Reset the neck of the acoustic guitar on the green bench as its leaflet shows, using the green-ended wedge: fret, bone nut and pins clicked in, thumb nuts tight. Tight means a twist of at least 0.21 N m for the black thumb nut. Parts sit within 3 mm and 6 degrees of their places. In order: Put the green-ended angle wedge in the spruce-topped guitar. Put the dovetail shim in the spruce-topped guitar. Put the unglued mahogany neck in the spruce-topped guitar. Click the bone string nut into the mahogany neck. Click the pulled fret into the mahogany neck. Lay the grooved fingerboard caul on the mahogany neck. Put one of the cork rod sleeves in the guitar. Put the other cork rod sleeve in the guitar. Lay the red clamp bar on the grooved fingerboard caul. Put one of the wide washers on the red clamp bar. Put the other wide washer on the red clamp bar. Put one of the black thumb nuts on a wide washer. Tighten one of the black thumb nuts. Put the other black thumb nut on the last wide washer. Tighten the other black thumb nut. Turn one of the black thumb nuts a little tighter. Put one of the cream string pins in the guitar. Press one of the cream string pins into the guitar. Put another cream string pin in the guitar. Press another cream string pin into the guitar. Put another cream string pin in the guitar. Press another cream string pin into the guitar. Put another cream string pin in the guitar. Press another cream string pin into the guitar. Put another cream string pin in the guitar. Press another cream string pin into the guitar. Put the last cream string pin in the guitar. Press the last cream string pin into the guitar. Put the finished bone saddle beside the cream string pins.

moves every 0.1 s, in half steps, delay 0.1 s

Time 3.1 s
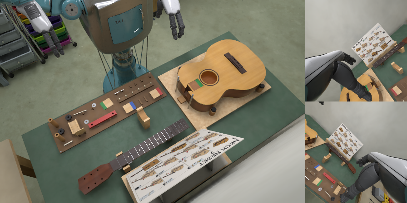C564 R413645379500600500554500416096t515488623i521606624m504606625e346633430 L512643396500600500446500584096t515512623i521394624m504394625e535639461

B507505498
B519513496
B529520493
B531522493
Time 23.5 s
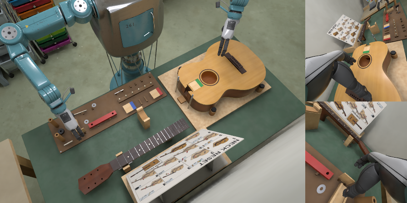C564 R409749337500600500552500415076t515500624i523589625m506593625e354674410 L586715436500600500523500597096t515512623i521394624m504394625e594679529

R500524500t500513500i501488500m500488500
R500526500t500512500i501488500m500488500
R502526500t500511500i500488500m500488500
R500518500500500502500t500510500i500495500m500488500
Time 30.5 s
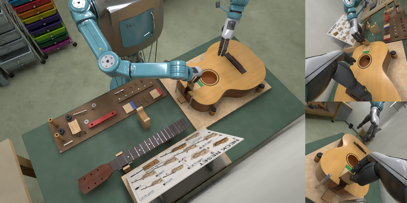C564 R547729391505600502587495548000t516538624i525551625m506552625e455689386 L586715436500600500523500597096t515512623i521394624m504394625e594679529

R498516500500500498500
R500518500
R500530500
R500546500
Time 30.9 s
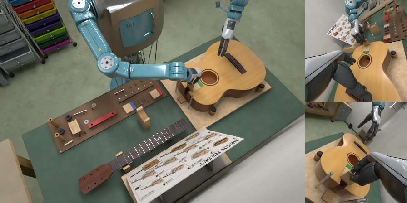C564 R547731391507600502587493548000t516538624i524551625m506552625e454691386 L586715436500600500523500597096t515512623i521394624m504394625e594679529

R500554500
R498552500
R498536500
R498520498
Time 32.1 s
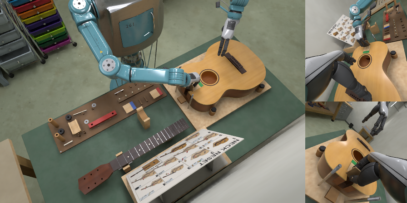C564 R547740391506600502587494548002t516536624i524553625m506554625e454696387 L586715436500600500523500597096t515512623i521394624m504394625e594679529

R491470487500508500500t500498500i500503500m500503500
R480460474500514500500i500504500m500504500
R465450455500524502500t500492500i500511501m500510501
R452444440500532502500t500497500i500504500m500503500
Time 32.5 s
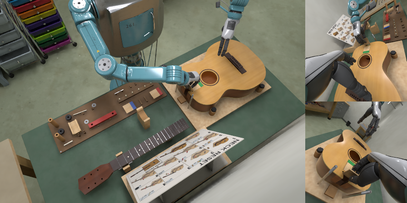C564 R543732385506600501592494539009t516533624i524557625m506558625e449691383 L586715436500600500523500597096t515512623i521394624m504394625e594679529

R447450434500536502500t499493500i500508500m500507500
R445466430500538502500t499490500i500510500m500509500
R447490430502538502500t499485500i500515500m500515500
R447508430502538500500t500482500i500518500m500518500e441494486
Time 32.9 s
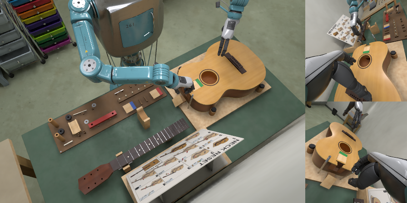C564 R531725371505600500599495512031t515523624i524569626m506569625e435687378 L586715436500600500523500597096t515512623i521394624m504394625e594679529

R445518432500538502500t500481500i499518500m500518500
R445518430500538502500t500488500m500513500
R447520430502538502500t500494500
R447520430502538502500t500499500i500502500
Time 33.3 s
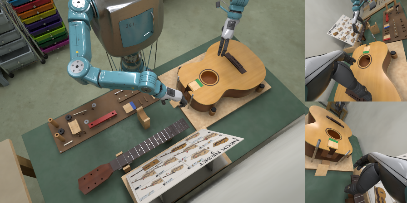C564 R519728356504600499599496484065t515506625i523586626m506587625e424687376 L586715436500600500523500597096t515512623i521394624m504394625e594679529

R447518430500538502500
R445518432500538502500
R445518432500538502500
R447518430500538502500e474494498
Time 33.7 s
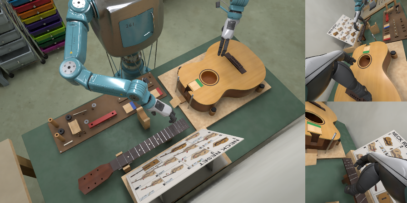C564 R508732341502600499590498457066t515506625i524587626m506587625e417688376 L586715436500600500523500597096t515512623i521394624m504394625e594679529

R447518430500538500500
R447518430500538500500
R445520430500538502500
R447520430500538502500
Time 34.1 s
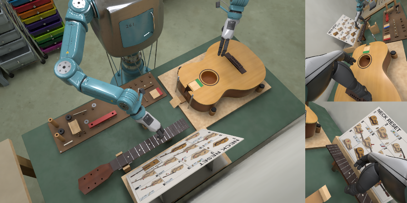C564 R496736326501600499575498434066t515506625i524587626m506587625e413688376 L586715436500600500523500597096t515512623i521394624m504394625e594679529

R447518432500538502500
R450516436500536502500
R462512449500528502500
R473510464500520502500
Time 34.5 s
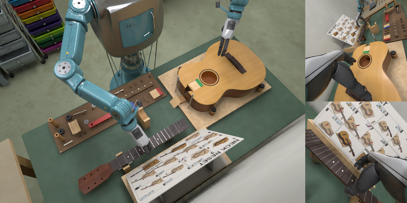C564 R486739314500600500557500418066t515506625i524587626m506587625e412689376 L586715436500600500523500597096t515512623i521394624m504394625e594679529

R485504481
hold
hold
hold
R502514500
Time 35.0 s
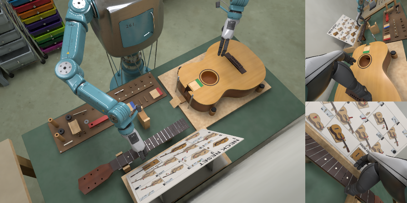C564 R484740311499600500552500415066t515506625i524587626m506587625e413689376 L586715436500600500523500597096t515512623i521394624m504394625e594679529

R502530500500500498500
R502540500
R500540498e506512502
R500534498e504508502
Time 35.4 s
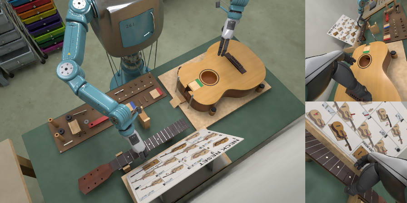C564 R484746311500600500552500415066t515506625i524587626m506587625e414692377 L586715436500600500523500597096t515512623i521394624m504394625e594679529

R500524500
R500514500
hold
hold
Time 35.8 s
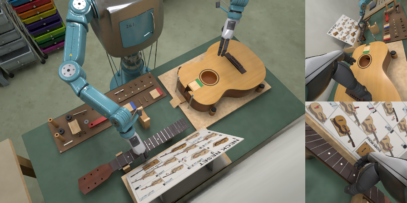C564 R484751311500600500552500415066t515506625i524587626m506587625e415693377 L586715436500600500523500597096t515512623i521394624m504394625e594679529

Rt500502500i500498500m500497500
Rt500504500i500496500m500495500
Rt500504500i500496500
Rt500504500i500496500m500495500
Rt500504500i500496500m500495500
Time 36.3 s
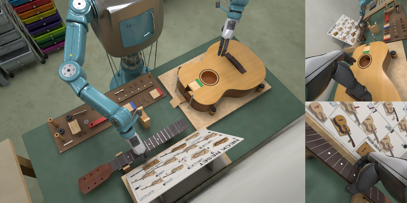C564 R484751311500600500552500415059t515509625i524583626m506583626e415693377 L586715436500600500523500597096t515512623i521394624m504394625e594679529

Rt500504500i500495500m500495500
Rt500504500i500495500m500495500
Rt500504500i500495500m500495500
Rt500504500i500495500m500495500
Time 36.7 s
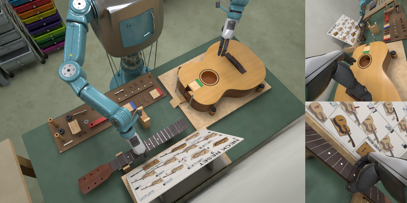C564 R484751311500600500552500415049t515513625i524578626m506577626e415693377 L586715436500600500523500597096t515512623i521394624m504394625e594679529

Rt500499500i500495500m500500499
Rt501509499i500496499m500495498
Rt501520496i499492498m500491497
Rt502530493i499488497m500487496
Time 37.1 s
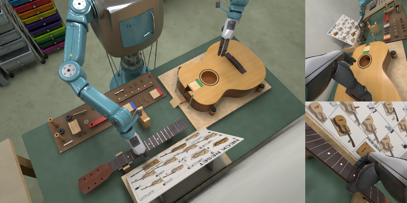C564 R484751311500600500552500415046t515514625i524575625m506576625e415693377 L586715436500600500523500597096t515512623i521394624m504394625e594679529

R500496500t502528494
R500488500t502528493i499485497m499485496
R500478500
R500466500
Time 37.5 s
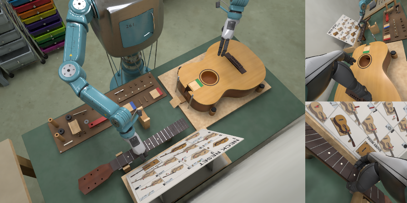C564 R484750311500600500552500415044t515516624i524575625m507575625e415692377 L586715436500600500523500597096t515512623i521394624m504394625e594679529

R500456500
R500448500
R502454500
R500466502
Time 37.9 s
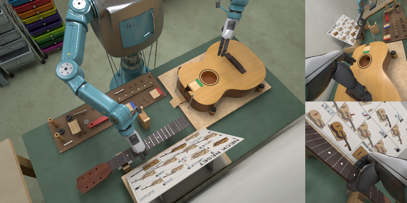C564 R484741311500600500552500415044t515516624i524575625m506575625e413689376 L586715436500600500523500597096t515512623i521394624m504394625e594679529

R500480502
R500492500
hold
hold
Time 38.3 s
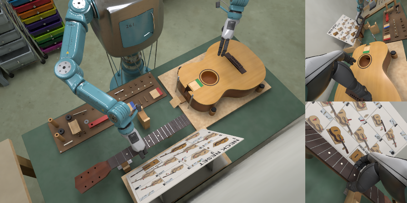C564 R484738311500600500552500415044t515516624i524575625m506575625e413688376 L586715436500600500523500597096t515512623i521394624m504394625e594679529

R507484519
R515470537
R518458549
R520456554
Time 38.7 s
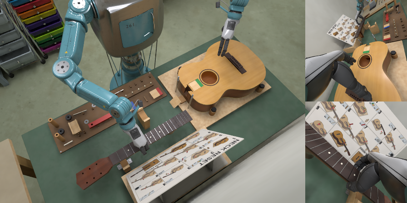C564 R486735316500600500552500415044t515516624i524575625m506575625e412687376 L586715436500600500523500597096t515512623i521394624m504394625e594679529

R522456556e490478499
R522456556e496478498
R522456558e500480498
R522458558e504484498
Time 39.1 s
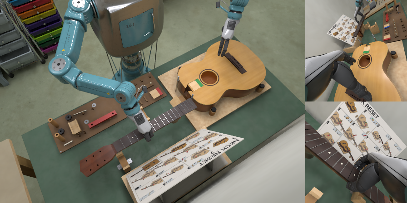C564 R491725329500600499552499415044t515516624i524575625m506575625e410683376 L586715436500600500523500597096t515512623i521394624m504394625e594679529

R522454556e506482498
R522456556e512480497
R522456556
R522456556
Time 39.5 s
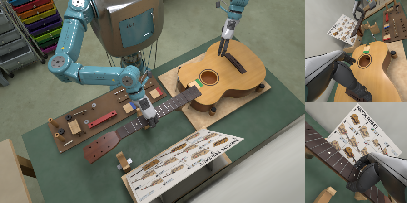C564 R496716341500600499552499415044t515516624i524575625m506575625e411679375 L586715436500600500523500597096t515512623i521394624m504394625e594679529

R522454558
R522458558
R522466560
R524480560
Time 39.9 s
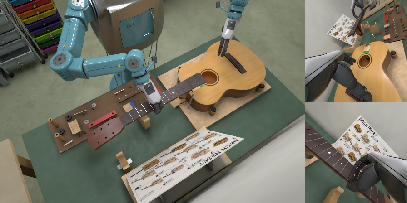C564 R501708353500600499552499415044t515516624i524575625m506575625e416675375 L586715436500600500523500597096t515512623i521394624m504394625e594679529

R522510554
R519538543500500502500
R512560533e512524501
R508564525e506526502
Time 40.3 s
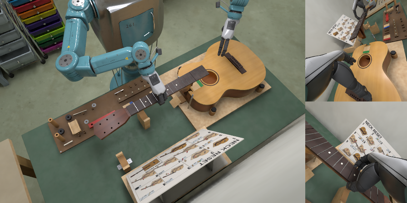C564 R505715363499600499552500415044t515516624i524575625m506575625e420678375 L586715436500600500523500597096t515512623i521394624m504394625e594679529

R505558514e500526502
R501546508e498524502
R500528502e498514500
hold
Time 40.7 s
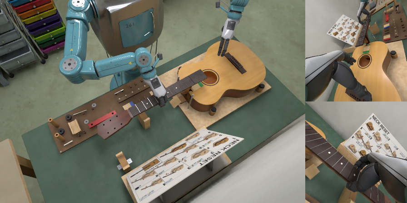C564 R505725365499600499552500415044t515516624i524575625m506575625e420683375 L586715436500600500523500597096t515512623i521394624m504394625e594679529

hold
hold
hold
hold
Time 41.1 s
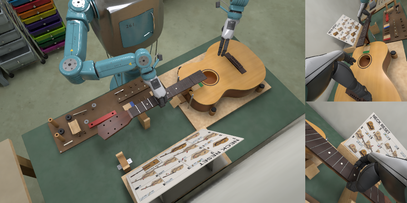C564 R505725365500600499552500415044t515516624i524575625m506575625e420683375 L586715436500600500523500597096t515512623i521394624m504394625e594679529

hold
R502500502
R504504502
R504506504
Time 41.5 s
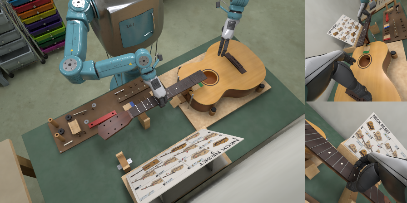C564 R506726365499600499552500415044t515516624i524575625m506575625e420683375 L586715436500600500523500597096t515512623i521394624m504394625e594679529

R504506504
hold
R502500500
R500502500
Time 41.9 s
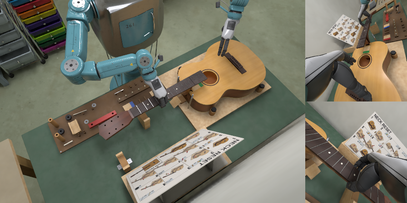C564 R506727365499600499552500415044t515516624i524575625m506575625e421684375 L586715436500600500523500597096t515512623i521394624m504394625e594679529

R500506500
R500506500
R500506500
R500506502
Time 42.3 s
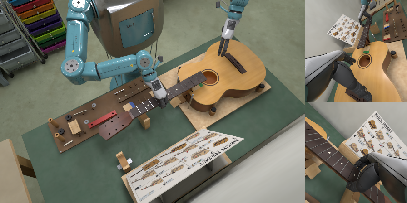C564 R506729365499600500552500415044t515516624i524575625m506575625e421685375 L586715436500600500523500597096t515512623i521394624m504394625e594679529

R500506502
R500504500
hold
hold
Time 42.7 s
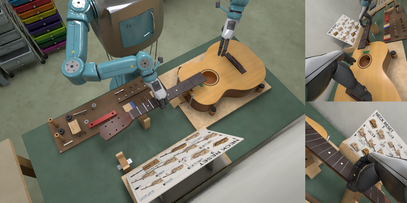C564 R506730365499600499552500415044t515516624i524575625m506575625e421686375 L586715436500600500523500597096t515512623i521394624m504394625e594679529

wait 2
R500506502
R498518502500498500500
R498528502
R500534500
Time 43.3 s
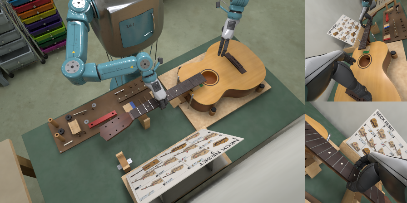C564 R506733365499600500553500415044t515516624i524575625m506575625e420688376 L586715436500600500523500597096t515512623i521394624m504394625e594679529

R500538500
R502538502
R502532502
R500522500
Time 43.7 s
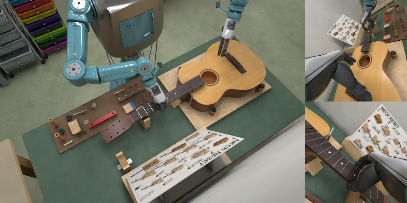C564 R506742365499600500553500415044t515516624i524575625m506575625e420692377 L586715436500600500523500597096t515512623i521394624m504394625e594679529

R500510500
R500502500
hold
hold
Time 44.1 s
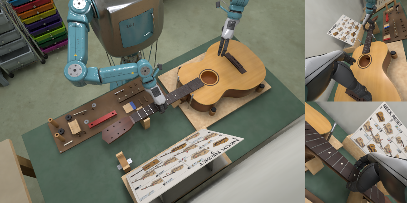C564 R506744365500600499553500415043t515516624i524575625m506575625e420693377 L586715436500600500523500597096t515512623i521394624m504394625e594679529

R500494500e500490498
R500486500
R500474500
R500464500
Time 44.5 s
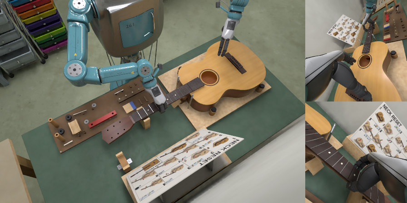C564 R506741365499600499553500415044t515516624i524575625m506575625e420691376 L586715436500600500523500597096t515512623i521394624m504394625e594679529

R500456500
R500452500
R500450500
R500450500
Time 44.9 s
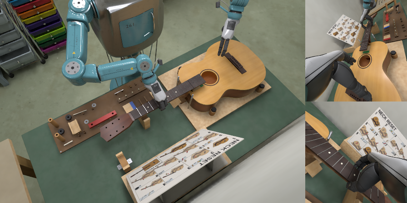C564 R506732365500600499553500415044t515516624i524575625m506575625e420687376 L586715436500600500523500597096t515512623i521394624m504394625e594679529

R500454500
R500458500
R500474502e500482498
Re498486498
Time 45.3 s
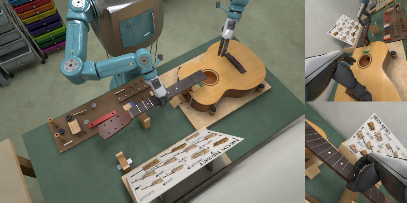C564 R506725365500600499553500415044t515516624i524575625m506575625e421684375 L586715436500600500523500597096t515512623i521394624m504394625e594679529

hold
hold
hold
hold
R500474498
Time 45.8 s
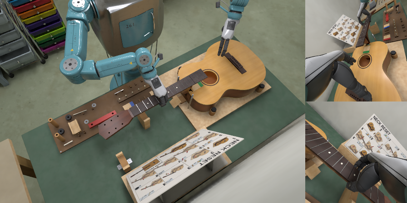C564 R506725365500600499553500415044t515516624i524575625m506575625e421682375 L586715436500600500523500597096t515512623i521394624m504394625e594679529

R498450494
R495434486
R491432479
R488430471
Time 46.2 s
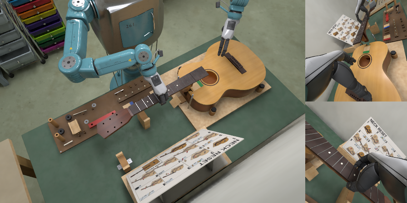C564 R505715363500600499553500415043t515516624i524575625m506575625e420677375 L586715436500600500523500597096t515512623i521394624m504394625e594679529

R486436467
R483468457
R480504448
R476528442
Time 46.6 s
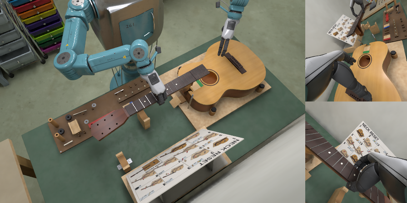C564 R502706355499600500553500415043t515516624i524575625m506575625e417675375 L586715436500600500523500597096t515512623i521394624m504394625e594679529

R476538442e470514502
R478540444
R478540446
R478540446
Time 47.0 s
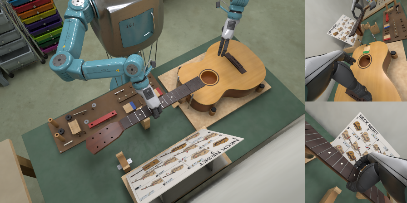C564 R497714343499600500553500415043t515516624i524575625m506575625e412678375 L586715436500600500523500597096t515512623i521394624m504394625e594679529

R478540446
R478540446
R478540444
R478540444
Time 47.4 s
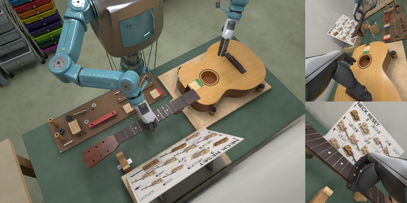C564 R492723331499600500553500415043t515516624i524575625m506575625e410682376 L586715436500600500523500597096t515512623i521394624m504394625e594679529

R478540446t501528493i498485497m500486496
R478540446498500500500
R478538446
R480542448
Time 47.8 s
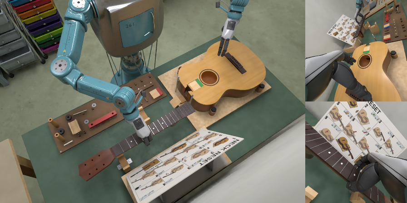C564 R488732319499600499553500415043t515516624i524575625m507575625e411686376 L586715436500600500523500597096t515512623i521394624m504394625e594679529

R481544453
R488546467
R493542483e508512501
R498524496
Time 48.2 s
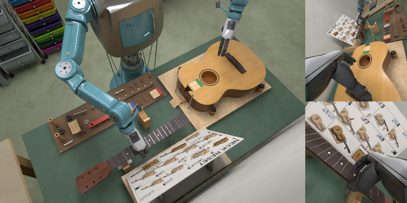C564 R484743311499600499553500415043t515516624i524575625m507575625e414690376 L586715436500600500523500597096t515512623i521394624m504394625e594679529

hold
hold
hold
hold
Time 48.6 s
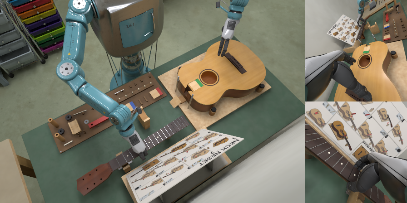C564 R484745311499600499553499415043t515516624i524575625m507575625e414690376 L586715436500600500523500597096t515512623i521394624m504394625e594679529

R502508500
R502520500500502500500
R500526500
R500522500500502498500
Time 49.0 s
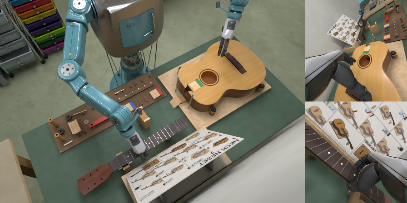C564 R484749310499600499552500415043t515516624i524575625m507575625e415692377 L586715436500600500523500597096t515512623i521394624m504394625e594679529

R500516500
R500512500498502500500
hold
R500502502500500500500
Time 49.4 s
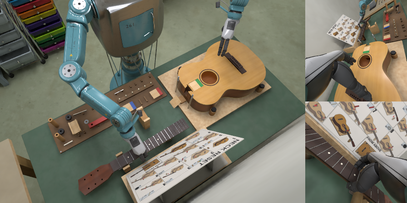C564 R484751310500600498551498414043t514516624i524575625m507575625e415693377 L586715436500600500523500597096t515512623i521394624m504394625e594679529

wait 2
R500504502t502514498i499493499m500493499
Rt500499500i500499500m500499500
Ri500501500m500501500
Rt500499500i500502500m500502500
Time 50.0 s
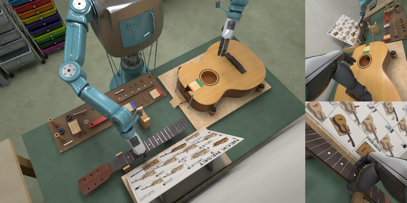C564 R484751310500600498551499414046t514514624i524576625m507576626e415693377 L586715436500600500523500597096t515512623i521394624m504394625e594679529

Rt500499500i500502500m500502500
Rt500498500i500503500m500503500
Rt501493500i500509500m500508500
Rt501492500i500510500m500509500
